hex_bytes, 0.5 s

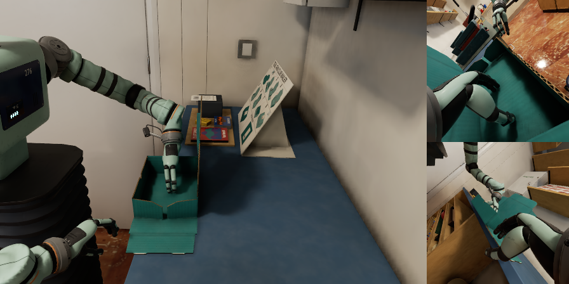R -229 509 556, 36 78 52, 43 -63 65, 32, tips 12 17 104, 18 62 105, 3 62 105. L -114 508 803, 1 100 -1, -16 1 99, 62, tips 13 -2 104, 17 -77 105, 3 -76 105. Base. Camera 1382, 1 42 91, 100 -2 0

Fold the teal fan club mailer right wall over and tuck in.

81B6ED83569074B8EE9948008008008008008008008008008058037FD8008008003B6800800800800800800800800800800800800
